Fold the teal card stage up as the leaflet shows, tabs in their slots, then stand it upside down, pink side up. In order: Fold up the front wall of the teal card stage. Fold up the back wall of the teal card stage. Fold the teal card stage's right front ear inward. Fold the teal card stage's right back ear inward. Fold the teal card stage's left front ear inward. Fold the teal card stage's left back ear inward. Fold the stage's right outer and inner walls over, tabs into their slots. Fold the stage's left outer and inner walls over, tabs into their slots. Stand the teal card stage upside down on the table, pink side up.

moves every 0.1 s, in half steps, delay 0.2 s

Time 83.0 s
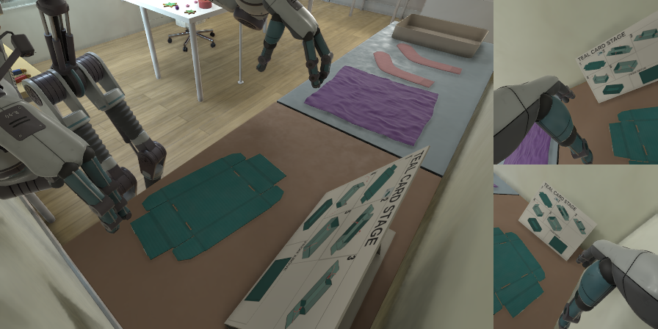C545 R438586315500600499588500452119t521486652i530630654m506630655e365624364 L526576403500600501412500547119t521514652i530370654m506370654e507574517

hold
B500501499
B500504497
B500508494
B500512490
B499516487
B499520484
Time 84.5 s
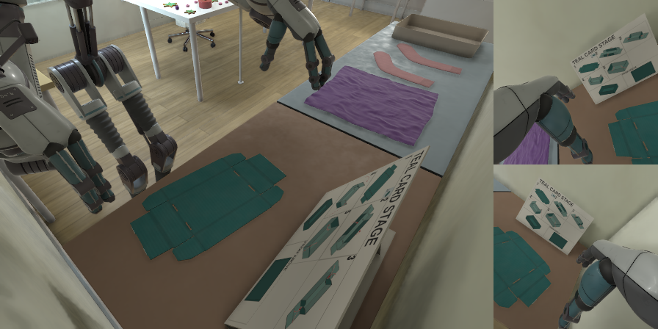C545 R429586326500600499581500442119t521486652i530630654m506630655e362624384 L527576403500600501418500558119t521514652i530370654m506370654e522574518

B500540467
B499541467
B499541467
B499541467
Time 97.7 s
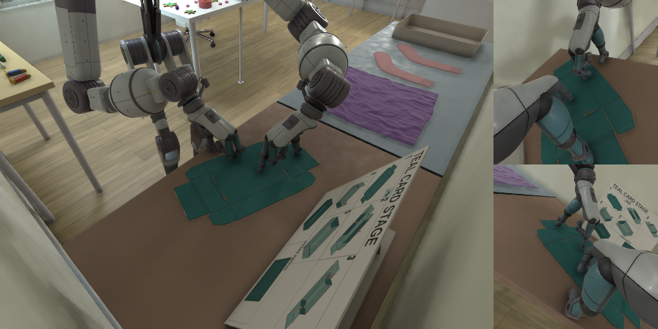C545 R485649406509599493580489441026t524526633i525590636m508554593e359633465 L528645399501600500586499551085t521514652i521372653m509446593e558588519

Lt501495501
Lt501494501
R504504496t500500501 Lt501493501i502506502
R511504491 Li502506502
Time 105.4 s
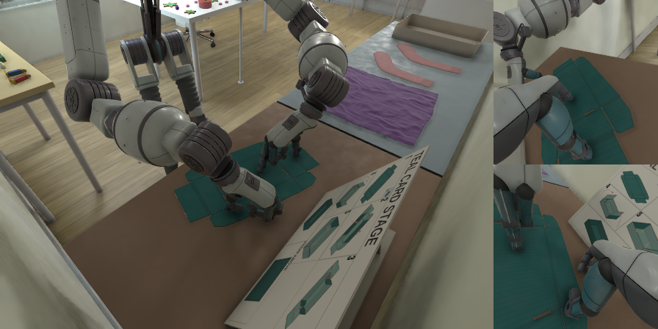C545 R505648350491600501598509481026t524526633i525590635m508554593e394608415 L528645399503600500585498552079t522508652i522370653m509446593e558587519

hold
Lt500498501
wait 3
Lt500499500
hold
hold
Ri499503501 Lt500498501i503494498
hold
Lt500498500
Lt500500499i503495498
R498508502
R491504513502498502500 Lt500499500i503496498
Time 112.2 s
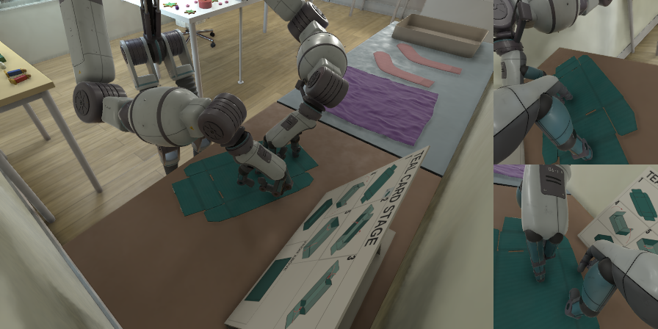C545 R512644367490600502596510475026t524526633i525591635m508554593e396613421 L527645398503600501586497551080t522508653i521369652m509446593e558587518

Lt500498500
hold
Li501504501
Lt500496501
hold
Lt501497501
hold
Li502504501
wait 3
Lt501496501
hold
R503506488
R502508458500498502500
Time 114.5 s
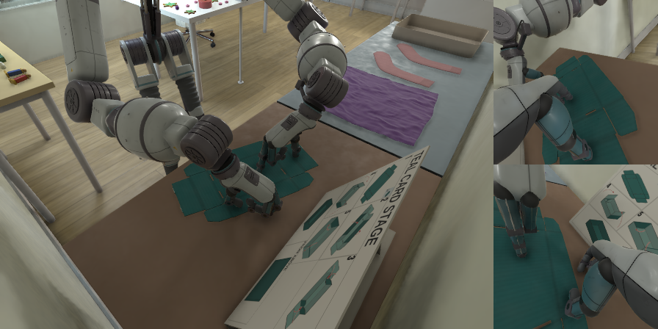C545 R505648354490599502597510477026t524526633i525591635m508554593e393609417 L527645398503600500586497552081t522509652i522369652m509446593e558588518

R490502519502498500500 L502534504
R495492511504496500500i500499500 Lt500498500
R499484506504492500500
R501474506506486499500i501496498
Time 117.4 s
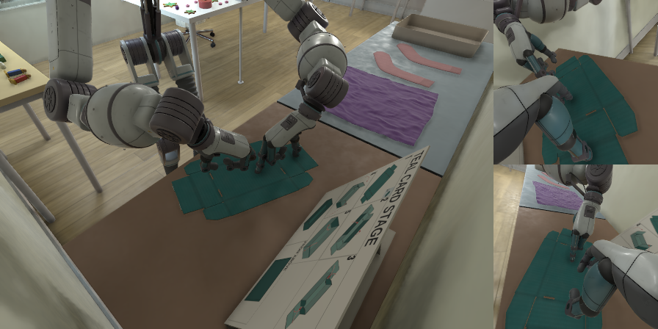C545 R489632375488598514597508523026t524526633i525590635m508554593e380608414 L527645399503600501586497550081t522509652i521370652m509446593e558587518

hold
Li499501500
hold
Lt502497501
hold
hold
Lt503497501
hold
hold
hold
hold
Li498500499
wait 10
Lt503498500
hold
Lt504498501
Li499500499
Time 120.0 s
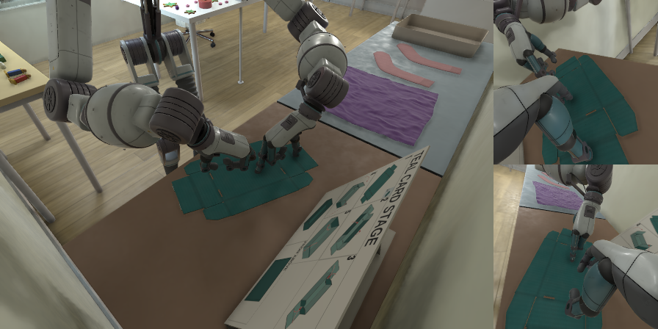C545 R489632375488598514597508523026t524526633i525590635m508554593e380608414 L527645399503600501587497550081t522509651i521370652m509446593e558587518

hold
Li499500499
Li499500499
Li499500499
Li499500499
hold
hold
hold
hold
hold
hold
hold
hold
hold
hold
hold
Li499500499
Li499500499
Li499500499
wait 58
Li498499499
hold
hold
hold
hold
hold
hold
hold
hold
Li499500499
hold
hold
hold
hold
hold
hold
hold
hold
hold
hold
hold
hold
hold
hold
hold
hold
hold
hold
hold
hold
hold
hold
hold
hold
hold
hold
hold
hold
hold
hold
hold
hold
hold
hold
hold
Li499500499
R502504498
R501504506500506500500
R498504516498516498500
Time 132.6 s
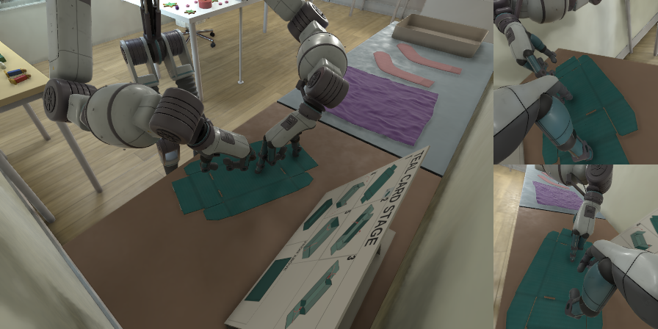C545 R489632375488598514597508523026t524526633i525590635m508554593e380608414 L527645399503600501587497550081t523509652i521369652m509446593e558587518

R495506529494524497500e466534539
R493506535491532495500
R492506541491534495500
R492506541491534495500
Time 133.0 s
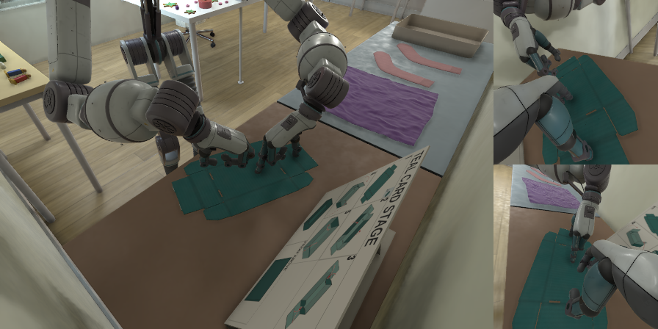C545 R488632380491599513599507510026t524526633i525590635m508554593e376611418 L527645399503600501587497550081t523509652i522369652m509446593e558587518

R494506541491534493500
R494506541493534493500
R494506541493534495500
R494506541491536495500
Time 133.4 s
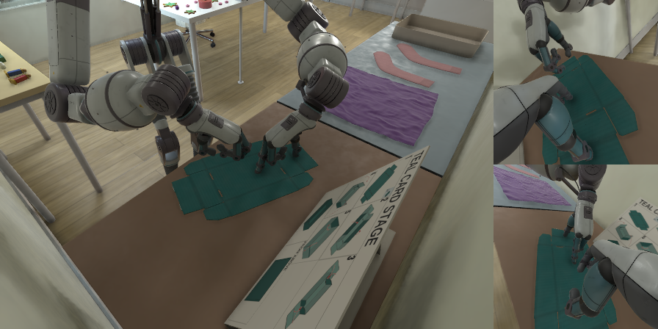C545 R486633388499600508599502485026t524526633i525590635m508554593e368619429 L527645399503600501587497550081t523509652i522369652m509446593e558587518

R494506541491536495500
R494506541491534495500
R494510541491532495500
R496514539492532497500
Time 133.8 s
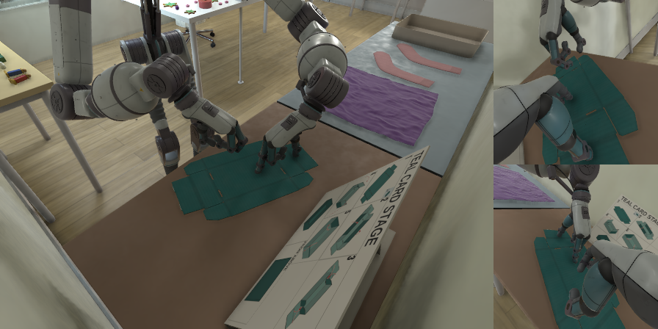C545 R484633397505600502592496461026t524526633i525590635m508554593e362625442 L527645399503600501587497550081t523509652i521369652m509446593e558587518

R499520536494530497500
R503526532494526497500
R508546523496518498500
R513562513496510500500
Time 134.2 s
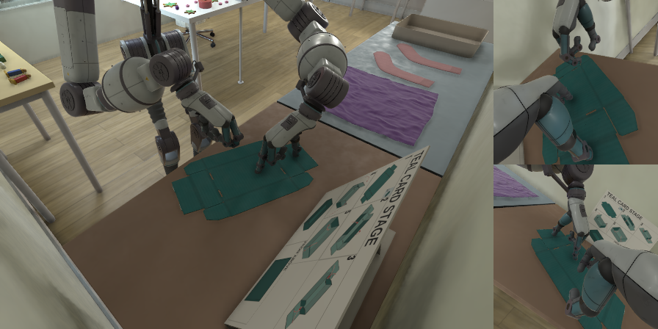C545 R483635405508600496581491442026t524526633i525590635m508554593e361631457 L527645399503600501587497550081t523509652i522369652m509446593e558587518

R512560503
R508548497
R503532492
R501526494
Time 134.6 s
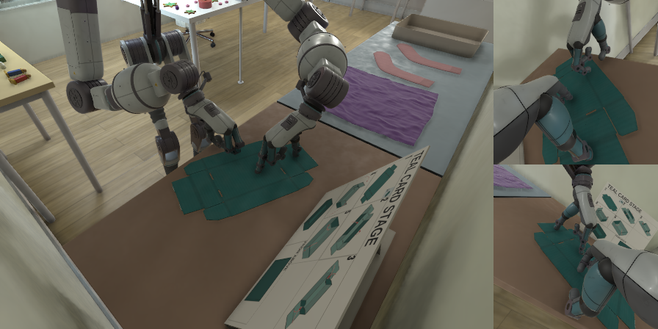C545 R485646408508599493577489437026t524526633i525590635m508554593e361634467 L527645399503600501587497550081t523509652i521369652m509446593e558587518

R502516496
hold
hold
hold
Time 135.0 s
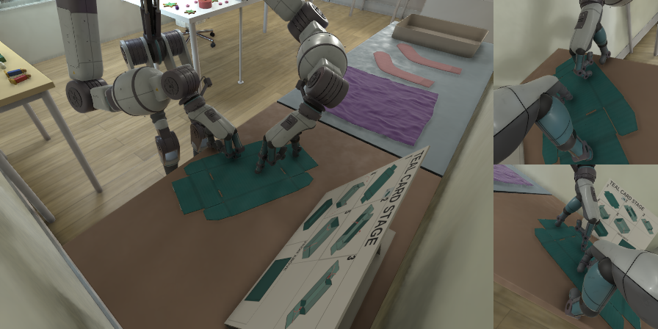C545 R485649407508599493577489437026t524526633i525590635m508554593e360634468 L527645399503600501587497550081t523509652i521369652m509446593e558587518

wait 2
Rt500499501
R503506492
R507504485
R510504479500500498500
R512504477
R512506477
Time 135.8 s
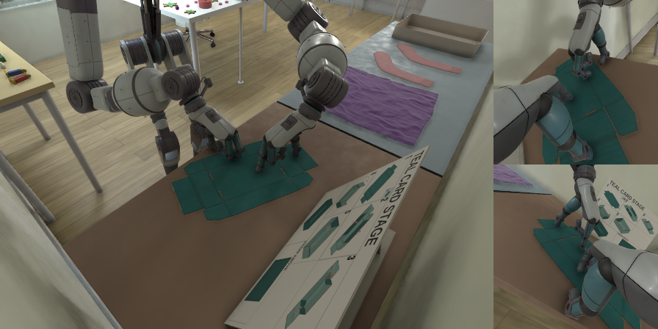C545 R486649406508599493577489437026t524526633i525590635m508554593e361634467 L527645399503600501587497550081t523509652i521369652m509446593e558587518

R512506477
R510506479t499501501 Li501499499
hold
Li503499500
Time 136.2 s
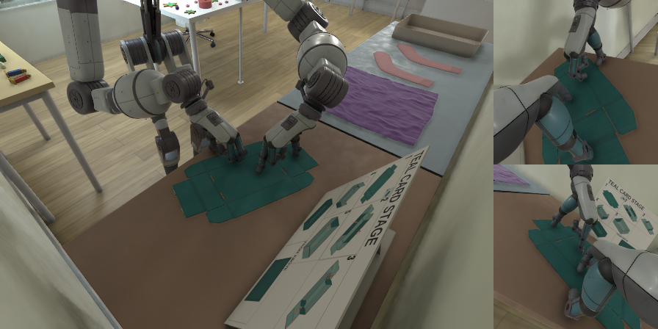C545 R487649402509599493577489437027t525525634i525590635m508554593e362634465 L527645398503600501586497551081t523509652i519370652m509446593e558587518

Li504499500
R505508493t499503500
Rt499503499 Li504500500
Rt498504499 Li505500500
hold
Rt498504499
R503508494 Lt502498500i505500500
R504506496t499505498
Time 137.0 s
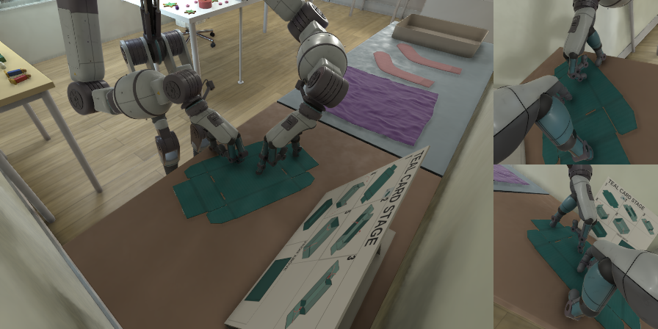C545 R488648402508599493577489437028t524524634i525590635m508554593e363634464 L528645398503600500585497552081t524509652i520369652m509446593e558588518

R504502496 Li505500500
R503498494 Li505500500
R505492493 Li505500500
R505490493t499505499 Li505500500
R505488493t499505498
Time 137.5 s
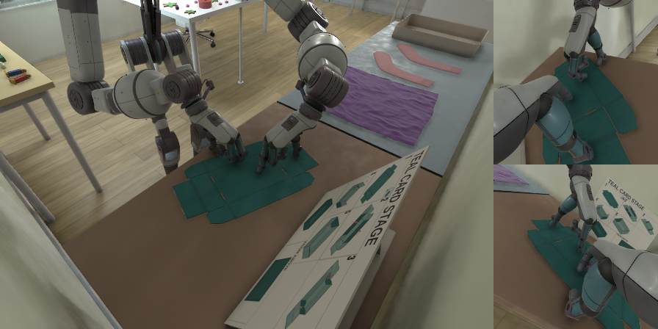C545 R487648402509599493577489437027t524525634i525590635m508554593e363634465 L528645398503600500585497552081t524509651i521369652m509446593e558588518

R505486491 Li505500500
R507486489 Lt501498501
R507488489
hold
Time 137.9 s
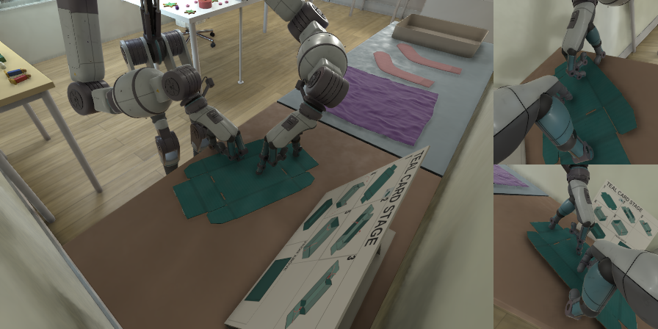C545 R488646402509599492577488437027t524525634i525590635m508554593e363634464 L528645398503600500585497552081t524509651i521369652m509446593e558588518

Rt500506498
Lt500498500
hold
Rt500506498 Li506500500
hold
Rt500506497
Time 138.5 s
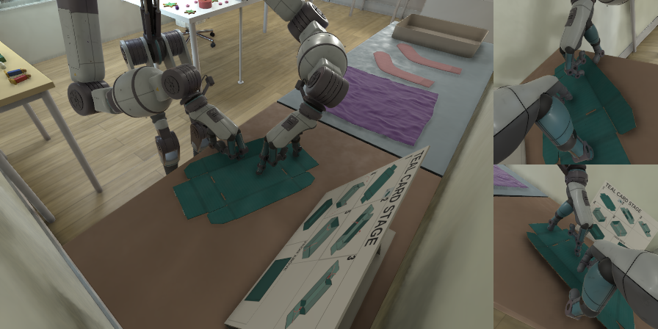C545 R488644401509599493577488437026t524525634i525590635m508554593e364633463 L528645398503600500585497553081t524509651i521369652m509446593e558588518

hold
Lt499498501
hold
hold
hold
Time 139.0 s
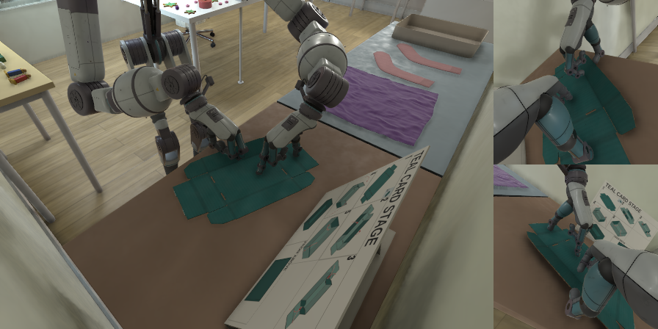C545 R488644401509599493577488437026t524526633i525590635m508554593e364633463 L528645398503600500585497553081t524509651i521369652m509446593e558588518

Lt499498500i506500500
hold
Rt500505499
Rt500504499
hold
Lt498498500
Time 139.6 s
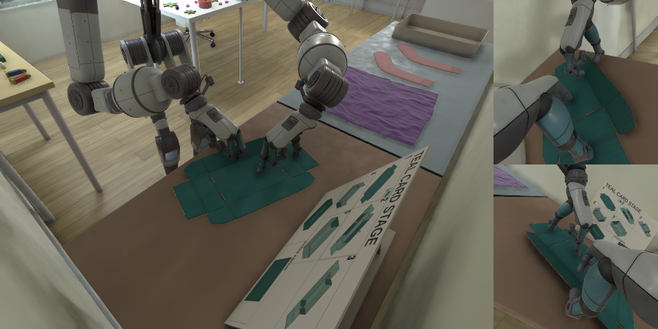C545 R488644401509599493577488437025t524527633i525590635m508554593e364633463 L528645398503600500585497553081t524509652i521369652m509446593e558588518

hold
Li506501500
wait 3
Rt500504499 Lt498497501
hold
hold
Rt500504499 Lt497497500
hold
hold
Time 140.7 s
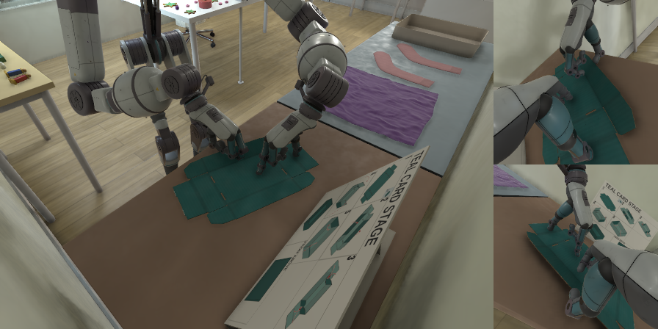C545 R488644401509599493577488437026t524526633i525590635m508554593e364633463 L528645398503600500585497553081t523509651i521369652m509446593e558588518

hold
hold
Lt497497501
hold
hold
Lt497497500
Lt496497500
hold
hold
Rt501504498
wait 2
R506500495
Lt496497500
hold
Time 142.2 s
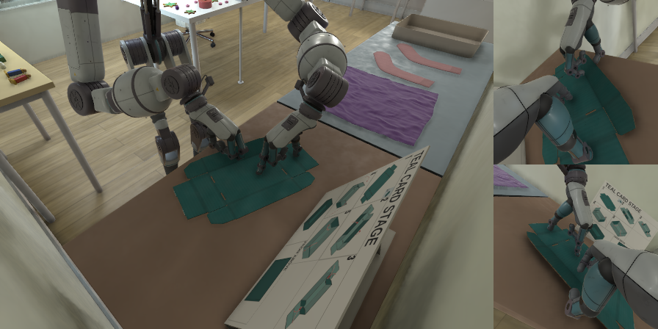C545 R488644401509599493577488437026t524526633i525590635m508554593e364633463 L528645398503600500584497553081t523509651i521369652m509446593e558588519

Lt495497500
hold
Rt500503499 Lt495497501
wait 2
R506502495
hold
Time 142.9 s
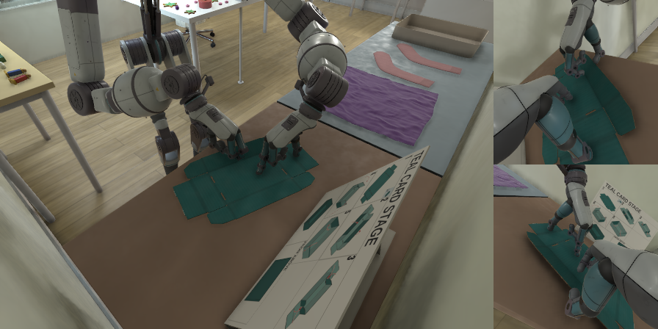C545 R488644401509599492577488437026t524526633i525590635m508554593e364633463 L528645398503600500584497554081t522509652i521369652m509446593e558588519

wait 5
Rt500503499
hold
Rt499503498
hold
hold
Lt497497500
hold
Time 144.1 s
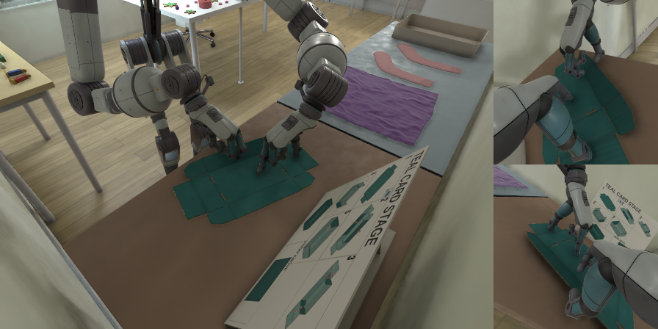C545 R488644401509599493577488437026t524526633i525590635m508554593e364633463 L528645398503600500584497553081t521509652i521369652m509446593e558588519

hold
Rt500503499
Lt498498500
hold
hold
hold
Rt500502499 Lt498497501
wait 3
Lt499497500
hold
Rt501502499
hold
Lt499498501
hold
hold
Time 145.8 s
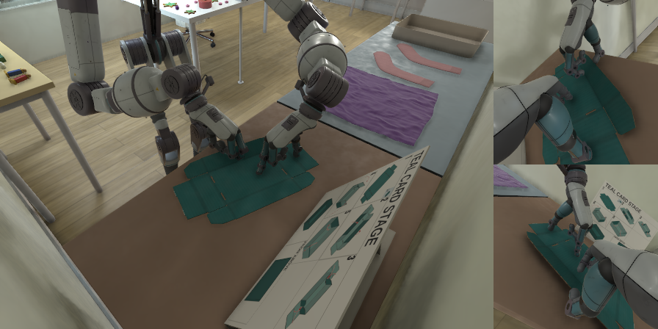C545 R488644401509599493577488437026t524526633i525590635m508554593e364633463 L528645398503600500585497553081t522509651i522369652m509446593e558588518

hold
Rt500502499
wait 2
R503498488502494502500
R502492478502490502500
R503482468502492502500 Lt499498500
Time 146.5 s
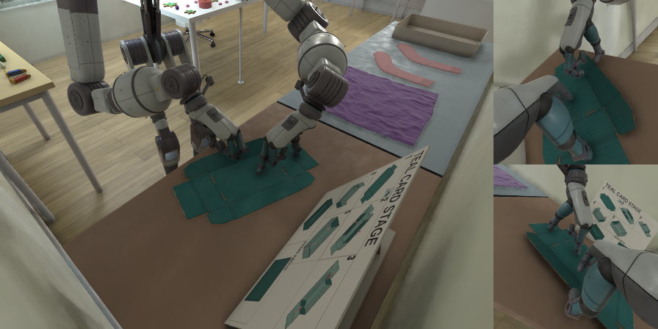C545 R488644401509599493577488437026t525526633i525590635m508554593e364633463 L528645398503600500585497553081t522509652i522370652m509446593e558588518

R506478459
R512478453502498502500t496503499
R513488449502500504500 Lt498497501
R515500444t495503499 Lt497497501
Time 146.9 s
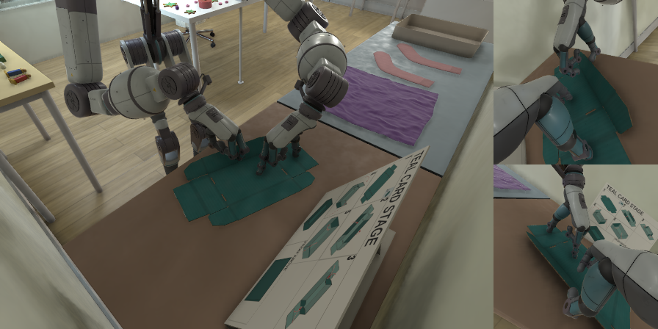C545 R488641397508599494580490441026t528526633i525590635m508554593e365632456 L528645398503600500584497554080t523508652i521369652m509446593e558588518

R515512444t495502500
R515518448502498502500 Lt497499500
R516520454 Li507502501
R515524464t498501500 Lt496498500i507502501
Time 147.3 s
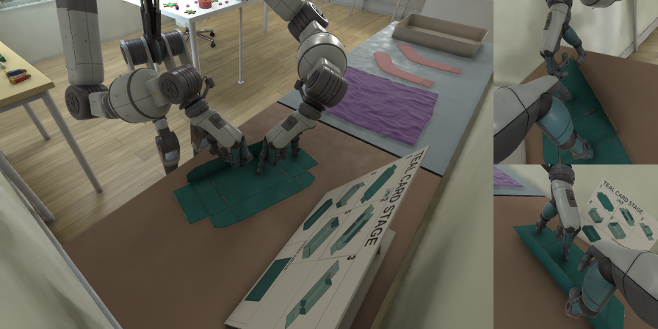C545 R490640387506600495580492440025t524527632i525590635m508554593e369630449 L528645398503600501584497554080t523507653i521369652m509446593e558588518

R513522473 Lt496497500i507502501
R510504475t499500500 Li507502501
R509484467500496502500 Lt496496501
R517480444503484506500 Lt496496501
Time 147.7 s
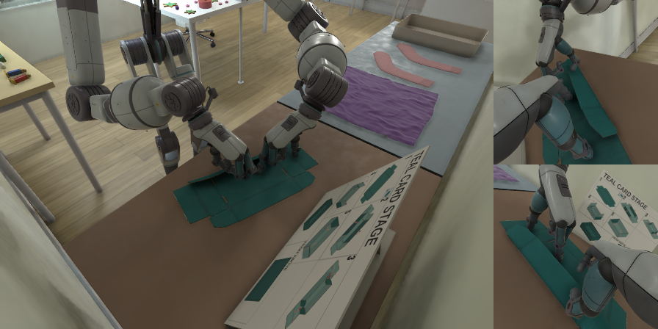C545 R493643381506600496580493441025t524527633i525590635m508554593e372628446 L528645398503600501584497554079t523507653i521369652m509446593e558588518

R523484427505474510500
R526494417505466512500 Lt496497500i506503501
R528498415505464514500t501499501 Lt496498500i505503501
R530500417507464511500
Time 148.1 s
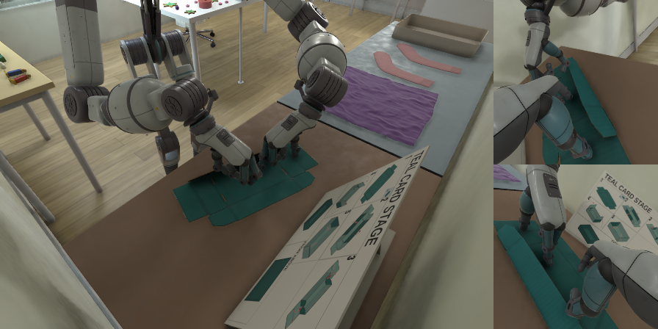C545 R495640372502600498586497448025t523527633i525590635m508554593e377623435 L527645398503600501584497554079t522507653i523369652m509446593e558588518

R529506421507466511500 Li504503501
R524524433505474510500
R519538450503482506500 Li503503501
R512544475502490502500
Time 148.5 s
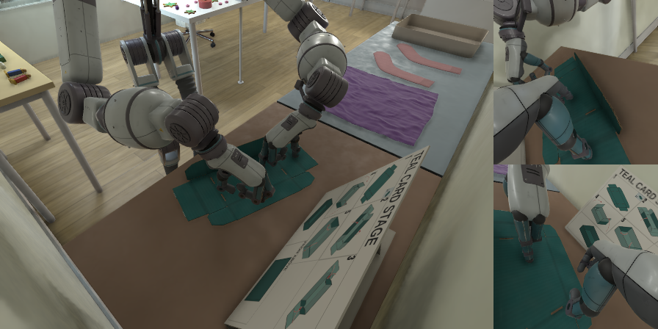C545 R500639356493600501596507472026t524526634i525590635m508554593e387611418 L527645398503600501585497553080t522507653i523369652m509446593e558588518

R505538491
R500532500 Li503503501
R500524500 Li503503501
R500516500 Li503503501
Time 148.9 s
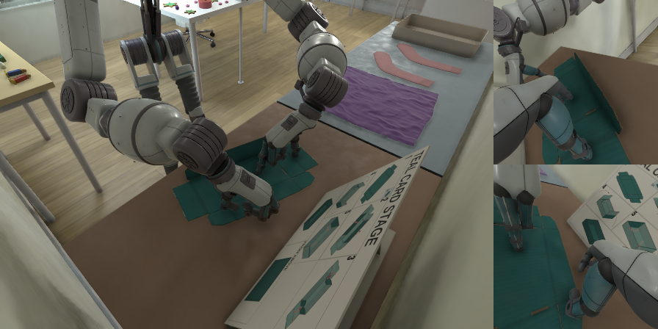C545 R503647349490599503597511480026t524526634i525590635m508554593e392607414 L527645398503600501585497553080t522508653i523369652m509446593e558588518

Li503503501
R500510498500500502500 Li503503501
Li503503501
R502510498 Lt497498500i503503501
